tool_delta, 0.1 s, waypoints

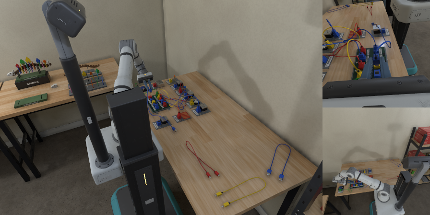R -143 799 1311, 33 49 -81, -92 0 -38, 16. Base. Camera 910, -4 60 80, 100 7 0

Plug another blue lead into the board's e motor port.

R492500504500500500485 B500500500
